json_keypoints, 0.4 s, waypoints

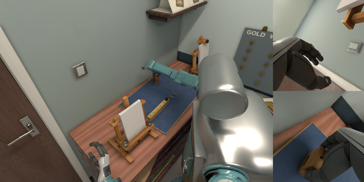R 390 -746 854, 0 0 -100, -38 -92 0, 34, tips 15 12 124, 15 79 125, 6 44 74. L 564 110 1039, 88 -47 3, 25 40 -88, 40, tips 15 -19 124, 24 -74 125, 6 -75 125. Base. Camera 240 431 1696, 22 -74 -64, -97 -24 -6
{"right": {"points": [390.0, -745.7, 973.6, 400.4, -721.1, 853.5, 379.7, -771.2, 853.7], "thumb": [14.8, 12.2, 124.4], "index": [14.9, 79.2, 125.0], "middle": [6.1, 43.6, 74.4]}, "left": {"points": [458.4, 165.6, 1034.5, 571.7, 121.5, 1012.1, 557.0, 97.6, 1065.3], "thumb": [15.2, -19.4, 124.2], "index": [23.7, -74.3, 125.1], "middle": [6.1, -74.6, 125.5]}, "base": [0.0, 0.0, 0.000]}

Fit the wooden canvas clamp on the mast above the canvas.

{"right": {"points": [390.0, -745.6, 973.6, 397.2, -729.0, 853.5, 383.0, -763.2, 853.7], "thumb": [16.2, 36.5, 120.3], "index": [16.8, 55.4, 120.3], "middle": [6.1, 43.7, 69.1]}, "left": {"points": [458.4, 165.7, 1034.5, 571.8, 121.6, 1012.0, 556.9, 97.6, 1065.5], "thumb": [15.5, -19.8, 124.1], "middle": [6.0, -74.0, 124.7]}, "base": [-0.2, 0.0, 0.000]}
